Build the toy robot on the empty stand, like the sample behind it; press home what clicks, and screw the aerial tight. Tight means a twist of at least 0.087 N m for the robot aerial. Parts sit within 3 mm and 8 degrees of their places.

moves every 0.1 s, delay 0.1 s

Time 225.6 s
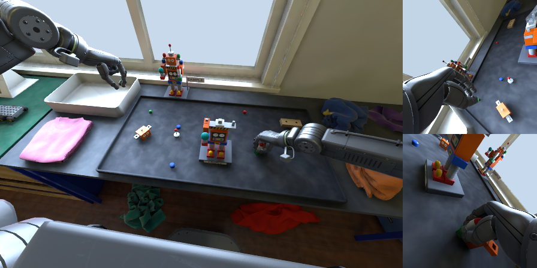C552 R555625332494600501440496580008t512529604i520550606m505549604r491536547l482535543e618553262 L433564354500600500438500421006t513470605i520452606m505451605r492466556l482467550e376537277

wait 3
Rt501507498i499495498m500498499
Rt501500500i500500501m500499500
Rt500499500i500501500m500501500
Rt500498500i500501500m500502500
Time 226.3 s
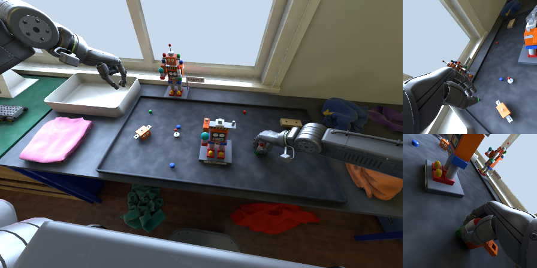C552 R555625332494600501440496580010t513527604i521551606m505549604r491536547l482535543e618553262 L433564354500600500438500421006t513470605i520452606m505451605r492466556l482467550e376537277

Rt500498500i500502499m500503500
Rt500497500i500503500m500504500
Rt500493500i499509500m500509501r500498502l500499502
Ri499507500r500499502l501498503
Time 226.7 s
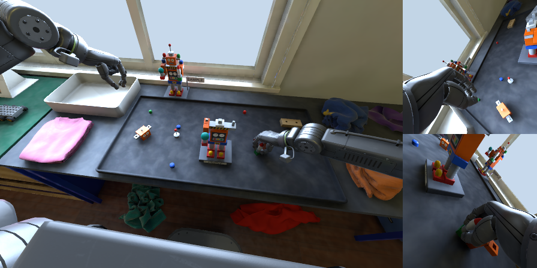C552 R555625332495600501440496580018t512524604i520555606m505554604r491536547l482535543e618553262 L433564354500600500438500421006t513470605i520452606m505451605r492466556l482467550e375537277

Rr500498505l501498505
Rr500500504l500500503
Rr500499503l500500503
Rr500500502
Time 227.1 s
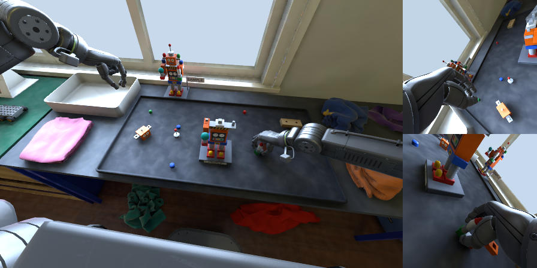C552 R555625332495600501440496580028t512519604i520560606m505559605r491535552l482533548e618553262 L433564354500600500438500421006t513470605i520452606m505451605r492466556l482467550e375537277

R500495499r500500503l501499502
R500487499r500500503l500500501
R499472500503502501500r500500504l500500501
R498454502507505504500r500499502
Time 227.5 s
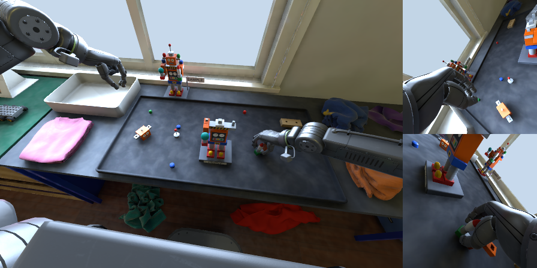C552 R555622332494600502440495580028t512519604i520560606m505559605r492534555l482533550e618551261 L433564354500600500438500421006t513470605i520452606m505451605r492466556l482467550e375537277

R495448504515510508500
R492455506523516512500r500500499
R490469507528519514500
R490483506527518513500
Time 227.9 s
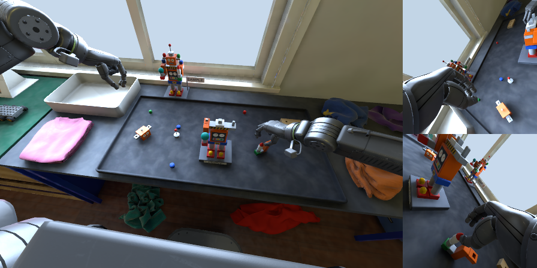C552 R553608335487597522453475584028t512519604i520560606m505559605r492534556l482533550e621553254 L433564354500600500438500421006t513470605i520452606m505451605r492466556l482467550e376537277

R492491505522514510500
R494497503515509507500
R497499501509505504500
R499500500505502502500
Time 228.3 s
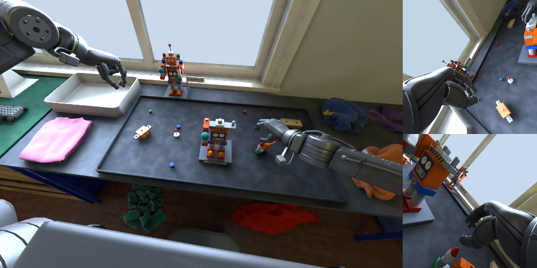C552 R551606337483589542466455583028t512519604i520560606m505559605r492534555l482533550e621560250 L433564354500600500438500421006t513470605i520452606m505451605r492466556l482467550e375537277

hold
hold
hold
hold
hold
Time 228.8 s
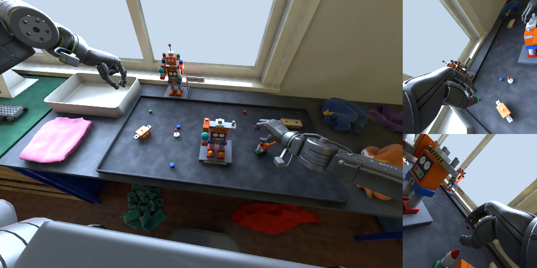C552 R551606337483588544467453582028t512519604i520560606m505559605r492534555l482533550e621561250 L433564354500600500438500421006t513470605i520452606m505451605r492466556l482467550e376537277

Rt510504501i501508500m500503501r500500501
Rt532520495i502526498m500515503r500499511l501499503
Rt543537482i502546488m500543498r497519539l498505523
Rt534550468i502550478m499557487r494561541l491532537
Rt505552462i501532481m498547482r494587513l482561524
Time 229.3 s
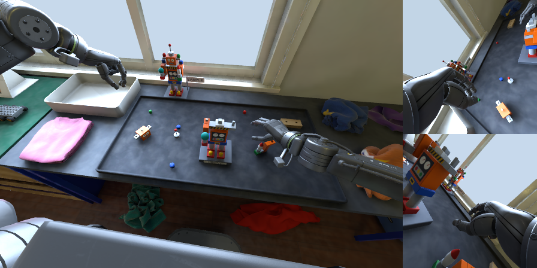C552 R551606337483588544467453582037t556551590i522603596m505599606r489550594l481538573e621561250 L433564354500600500438500421006t513470605i520452606m505451605r492466556l482467550e375537277

Rt492535473i500515488r496571489l484561503
Rt488519485i500505495m499509493r499535481l495540488
Rt494506495i500504495m500506494l500517488
R500500499t496503499m500505495r500503497
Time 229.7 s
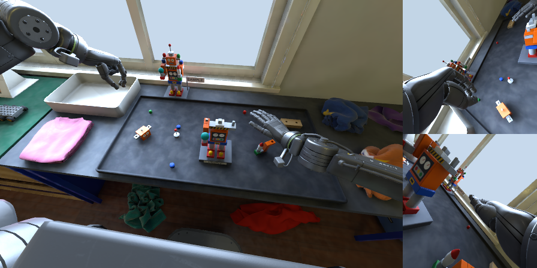C552 R551606337483588544467453582023t549586562i522619583m503625590r485621583l466599576e621561250 L433564354500600500438500421006t513470605i520452606m505451605r492466556l482467550e375537277

R500505499i500502498m500504496l501504496
R500512499t498500501
R500525499t499500500
R500537499
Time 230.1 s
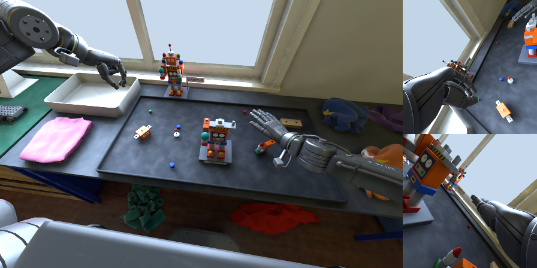C552 R551609337483588544467453582025t546587563i523621581m503629586r485622582l467603572e621563250 L433564354500600500438500421006t513470605i520452606m505451605r492466556l482467550e376537277

R499546499
R500550499t501500500e491526503
R500543498
R500533498
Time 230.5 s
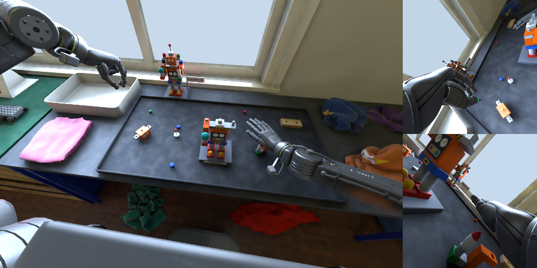C552 R551623337483588544467453582025t547587563i522621581m503629586r485622582l467603572e619571251 L433564354500600500438500421006t513470605i520452606m505451605r492466556l482467550e375537277

R500522498
R500513499
R500508499
R500506500
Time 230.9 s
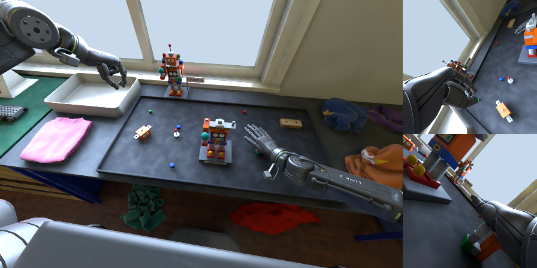C552 R551629337483588544467453582025t547587563i522621581m503629586r485622582l467603572e617574251 L433564354500600500438500421006t513470605i520452606m505451605r492466556l482467550e375537277

R501506500
R501507500
hold
hold
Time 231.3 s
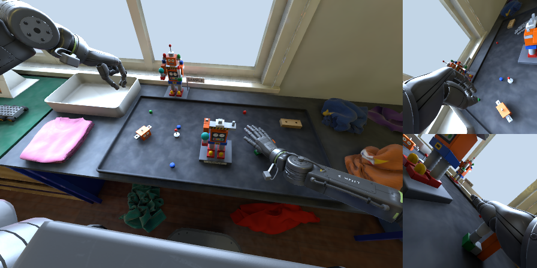C552 R551630337483588543467453582025t547587563i522621581m503629586r485622582l467603572e617574251 L433564354500600500438500421006t513470605i520452606m505451605r492466556l482467550e376537278

R501506500500500501500
hold
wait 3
R501507500
R501508500
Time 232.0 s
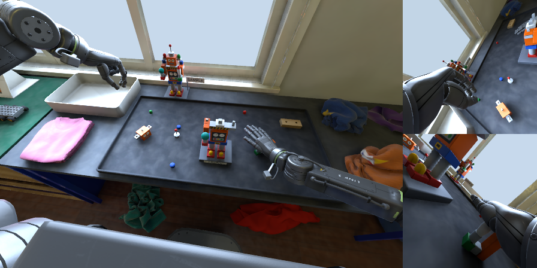C552 R551630338483589543467454582025t547587563i522621581m503629586r485622582l467603572e618574252 L433564354500600500438500421006t513470605i520452606m505451605r492466556l482467550e376537278

hold
R500509500
R500510500
R501510500
R501510499
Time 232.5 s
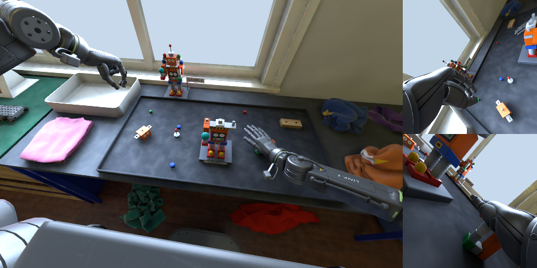C552 R551630338483589543466454582025t547587563i522621581m503629586r485622582l467603572e617574252 L433564354500600500438500421006t513470605i520452606m505451605r492466556l482467550e376537278

hold
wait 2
R500507500
R500504500
R500501500
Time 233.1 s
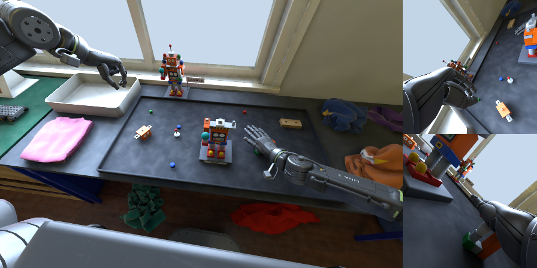C552 R551630337483589542466455582025t547587563i522621581m503629586r485622582l467603572e618574252 L433564354500600500438500421006t513470605i520452606m505451605r492466556l482467550e376537278

R500498499
R500494499
R500491499
R500487499
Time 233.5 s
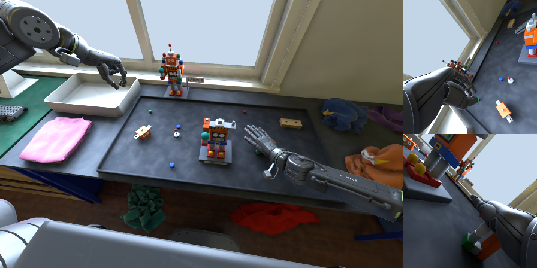C552 R551629337483589543467454582025t547587563i522621581m503629586r485622582l467603572e617573251 L433564354499600500438500421006t513470605i520452606m505451605r492466556l482467550e376537277

R500481499
R500470499
R500459499
R500452499
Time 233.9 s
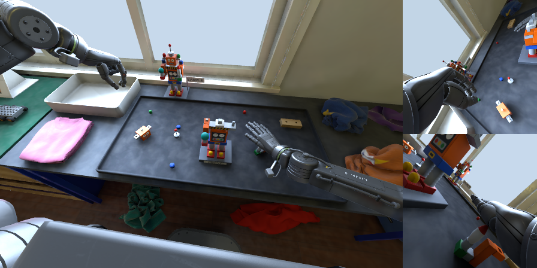C552 R551621337482588543467453582025t547587563i522621581m503629586r485622582l467603572e619569250 L433564354500600500438500421006t513470605i520452606m505451605r492466556l482467550e375537277

R500451499
R500458499
R500468499
R500480499
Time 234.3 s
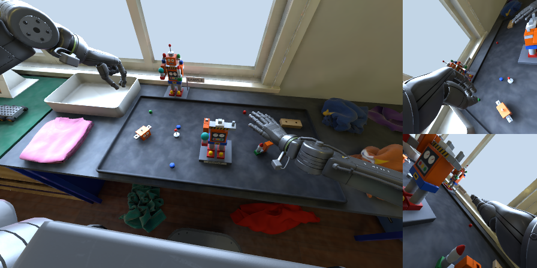C552 R551608337482588543467453582025t547587563i522621581m503629586r485622582l467603572e621562250 L433564354500600500438500421006t513470605i520452606m505451605r492466556l482467550e376537277

R500488499e501491502
hold
hold
hold
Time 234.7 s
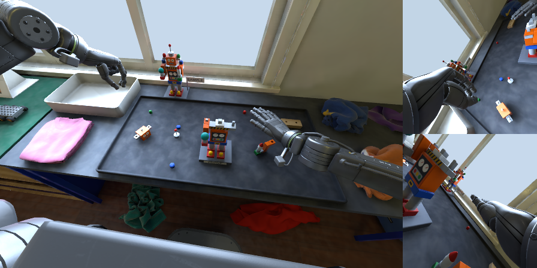C552 R551605337482588543467453582025t547587563i522621581m503629586r485622582l467603572e622560250 L433564354500600500438500421006t513470605i520452606m505451605r492466556l482467550e376537277

R500499499
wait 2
Rt502499501i500498502
Rt515484509i499492508m501495505r500492507l500499501
Rt518460525i498481516m501483513r502462519l502482513
Rt500436536i498474518m502469517r505425505l509448511
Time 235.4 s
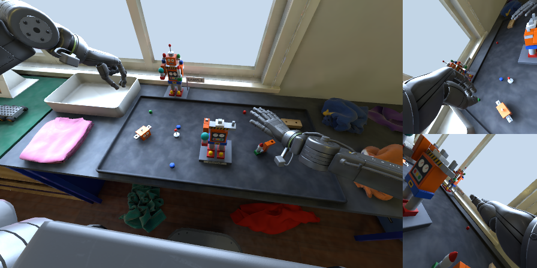C552 R551605337482588543467453582029t555580568i522616587m504626589r485617586l467602573e622560250 L433564354500600500438500421006t513470605i520452606m505451605r492466556l482467550e375537277

Rt465423534i499481513m501468514r506424472l514434487
Rt451437519i499485508m501477507r504450459l512451468
Rt463461504l509479469
Rt483482497l505497486
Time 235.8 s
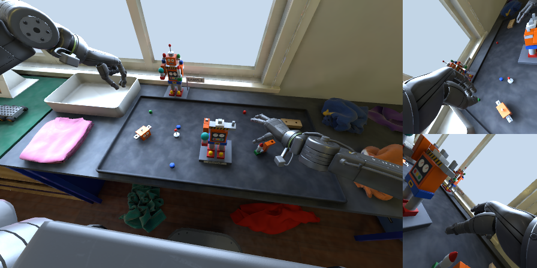C552 R551605337482588543467453582078t526501606i520592603m505591605r491535565l480534561e622560250 L433564354500600500438500421006t513470605i520452606m505451605r492466556l482467550e375537277

Rt492493498r501499494l502500494
R503500499498500499500t494507500i500492501m500494500r500500496l501501496
R509502499495500498500t496514501i500486501m500489500
R518508499490500495500t498515501i500487501m500488500l500500499
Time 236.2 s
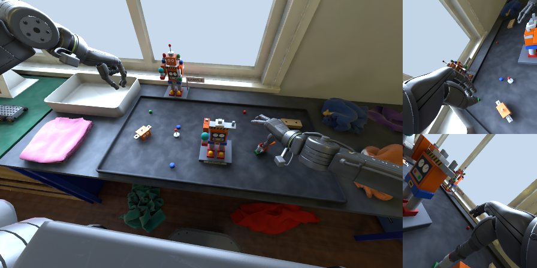C552 R551605337483589543467454582079t513494604i520584605m505586605r492533557l482533551e622559250 L433564354500600500438500421006t513470605i520452606m505451605r492466556l482467550e375537277

R528516498484499493500t500512500i500489500m500488500
R532521498482499492500t500512500i500489500m500488500
R529521498484499493500t500513500i500490500m500488500
R521517498488500495500t500506500i500490500m500488500
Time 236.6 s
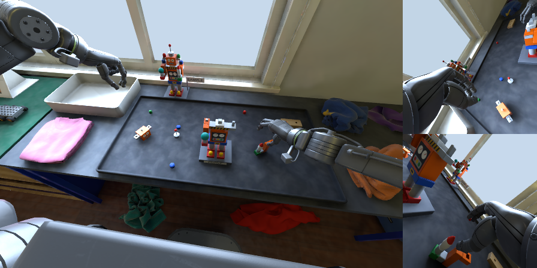C552 R559610336489595528464469588047t513511605i520569606m505571605r491533556l482533550e622555250 L433564354500600500438500421006t513470605i520452606m505451605r492466556l482467550e375537277

R513511498492500497500t500504500i500495500m500495500
R507506498t500499500i500499500m500498500
Rt500505499i500498499m500498499r500500499l500500499
R501501499t500501500i500498500m500497500l500499500
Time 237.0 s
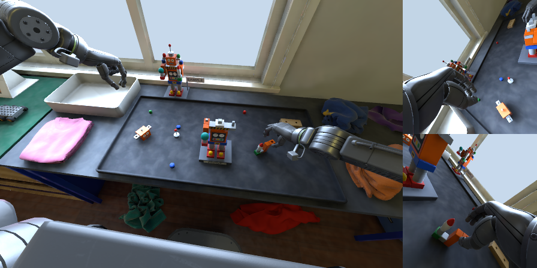C552 R564614335492598520463479590035t513515605i520563606m505563605r491533556l482533550e622554251 L433564354499600500438500421006t513470605i520452606m505451605r492466556l482467550e375537277

Rt500502500i500497500m500498500l500499500
Rt500507499i500495499m500496499r500501498l500500499
Rt500501500i500501500m500499500r500501500l500501500
Rt500499500i500502500m500501500
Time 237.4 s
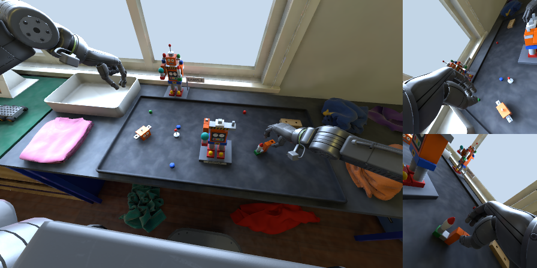C552 R564614335492598519463479590025t513521604i520558605m505559605r491534554l482533549e622554251 L433564354500600500438500421006t513470605i520452606m505451605r492466556l482467550e375537277

R500503499m500502501r500500501l501500501
R500508499
R500513499
R500517499
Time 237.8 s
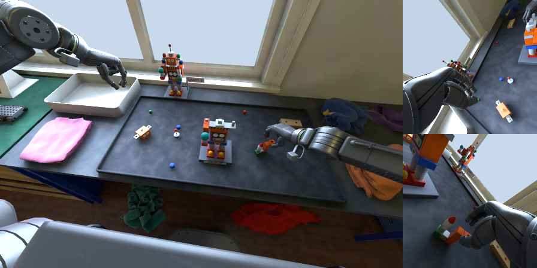C552 R564616335492598519463479590030t513518604i520561605m505561606r491534555l482533550e622555251 L433564354500600500438500421006t513470605i520452606m505451605r492466556l482467550e375537277

R500515499t500505500i500495500m500494500
hold
R500504499500500499500t500505500i500495500m500494500
Rt500504500i500495500m500494500
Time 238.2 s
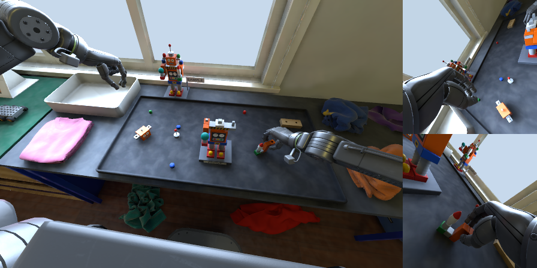C552 R564620335492598519463479590021t513522604i520556605m505555606r491534555l482533550e622556252 L433564354499600500438500421006t513470605i520452606m505451605r492466556l482467550e375537277

Rt500504500i500495500m500494500
Ri500495500m500494500
Rt500499500i500495500m500499499
Rt500505499i500498499m500497498
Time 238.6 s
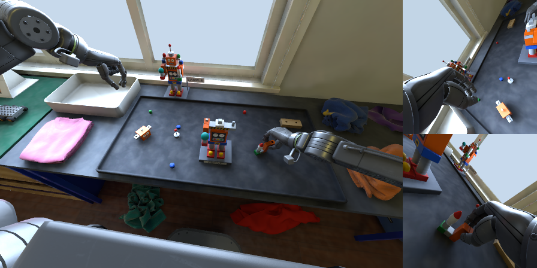C552 R564620335493598519462479590016t513523605i520552606m505551606r491534555l482533550e622556252 L433564354500600500438500421006t513470605i520452606m505451605r492466556l482467550e375537277

Rt501512496i499496498m500494497r500500498l500500498
Rt502519494i499494498m499492497
R500495499t502519494i499493498m499491497r500500497
R500487499500499500500i499492497m499491496l501500498
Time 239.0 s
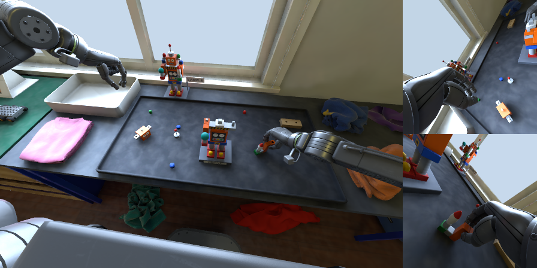C552 R564620335493598519462479590013t513525604i520552605m505551606r491534553l482533549e622556252 L433564354499600500438500421006t513470605i520452606m505451605r492466556l482467550e375537277

R495472498500495500500m500490496r500500498
R487454496500490500500r500500498l501500498
R475439494500482500500r500500498l500500498e501471504
R463429491500473500500
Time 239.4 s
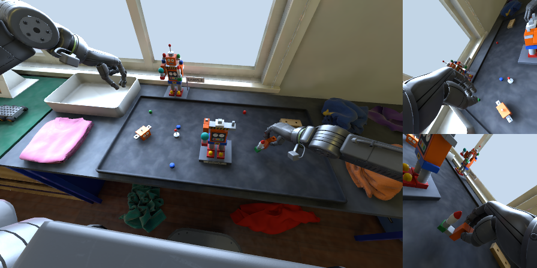C552 R559606334491598518453480586013t513525604i520551605m506551606r492534551l482533546e622551251 L433564354499600500438500421006t513470605i520452606m505451605r492466556l482467550e375537277

R452426489500465501500m499491496r500500498l500500498
R444427487500459501500
R437431486500454501500
R432437485500450501500r500501498l500501499
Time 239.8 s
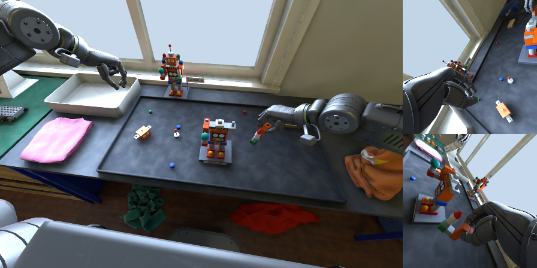C552 R545587332486598513426480564013t513525604i520551605m506551606r492534549l482533544e620542258 L433564354499600500438500421006t513470605i520452606m505451605r492466556l482467550e375537277

R434451485500451501500
R441471486499457501500
R455491489499467501500e475502539
R471506492500478501500
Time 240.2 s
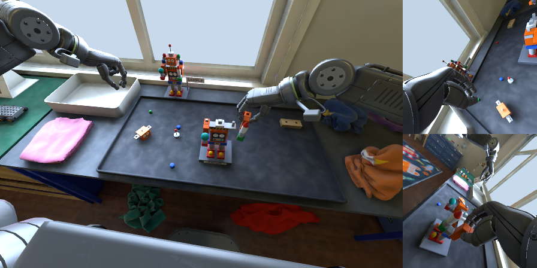C552 R527576328481598505405481523013t513525604i520551605m506551606r492534548l482534544e612540272 L433564354499600500438500421006t513470605i520452606m505451605r492466556l482467550e376537277

R484513495500487501500r500501499l500501499
R493512497
R497508498
hold
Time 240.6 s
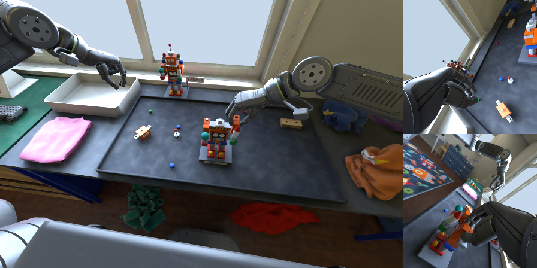C552 R522579327480598502403480512013t513525604i520551605m506551606r492535547l482535543e610542276 L433564354500600500438500421006t513470605i520452606m505451605r492466556l482467550e376537277

hold
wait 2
R500500500500500499500
R500500502499498497500
R499500504498498495500
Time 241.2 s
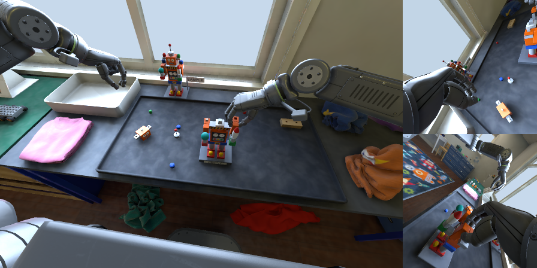C552 R522579327480598502403480512013t513525604i520551605m506551606r492535547l482535543e609542277 L433564354500600500438500421006t513470605i520452606m505451605r492466556l482467550e376537277

R499501505498497494500
R499503504498498495500
R499505502
R500505500
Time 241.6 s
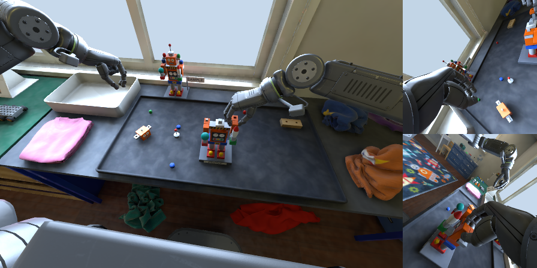C552 R522580328486599500401486510013t513525604i520551605m506551606r492535547l482535543e607541280 L433564354500600500438500421006t513470605i520452606m505451605r492466556l482467550e376537277

R501505499
R501505499
R501506499
R500507499
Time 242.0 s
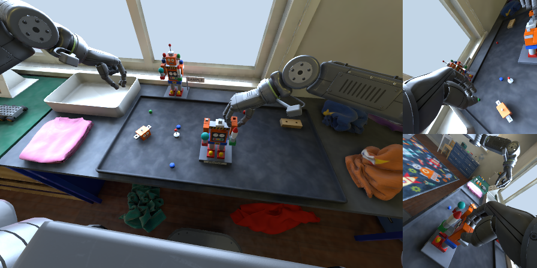C552 R522582328487599499401487510013t513525604i520551605m506550605r492535547l482535543e606541280 L433564354500600500438500421006t513470605i520452606m505451605r492466556l482467550e376537277

R500508499
R500508499
R501507499
R501507499
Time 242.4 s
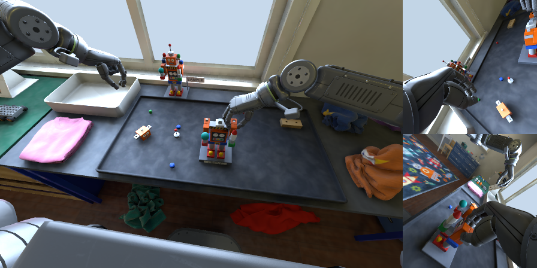C552 R522584328487599499401487510013t514525604i520551605m506550605r492535547l482535543e606543280 L433564354500600500438500421006t513470605i520452606m505451605r492466556l482467550e376537277

R501506499
hold
hold
R500501499
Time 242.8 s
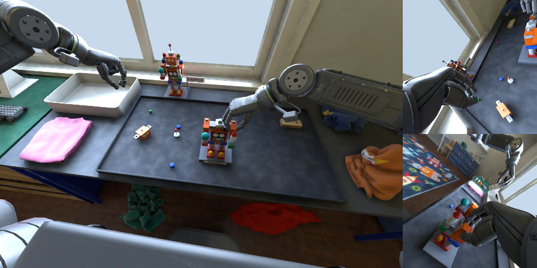C552 R522586328487599499401487510013t514525604i520551605m506550605r492535547l482535543e607543280 L433564354500600500438500421006t513470605i520452606m505451605r492466556l482467550e376537277

hold
hold
Rt500511497i499496499m499495499 L506495498
Rt500502500i500499500m500499500 L515492495
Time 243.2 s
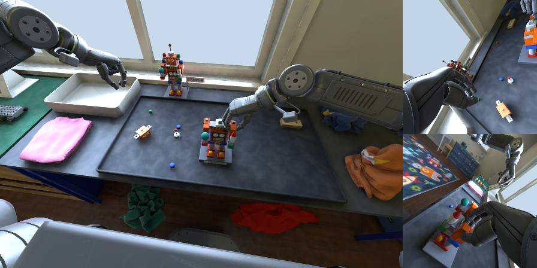C552 R522586328486599499401487510013t514525604i520551605m506550605r492535547l482535543e607544280 L433564354500600500438500421006t513470605i520452606m505451605r492466556l482467550e376537277

Rt500499500i500501500m500501500 L534491490500501498500
R501501500t500499500i500502500m500502500 L552494485500502497500
Rt500499499i500503500m500503500 L569500481500502496500
R501499499t500498500i500503500m500504501 L580506478500503496500e521484530
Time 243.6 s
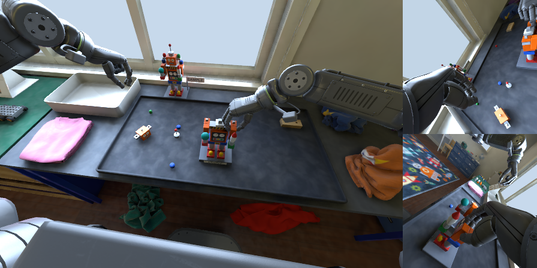C552 R522586328487599499401487510017t514522605i520553605m506551605r492535547l482535543e607544280 L444562351501600500437501422006t513470605i520452606m505451605r492466556l482467550e378534281

R501494499t500498500m500504501 L585511476500503496500e526483535
R501488499m500504501 L587515475500503495500e532483539
R500483500500504500500t500500499i500501500m500504500r500500501l500500501 L587519474499503495500e537484542
R500482500500510500500t499505500i500498500m500497500r500498509l501498507 L586521475499503495500e544487545
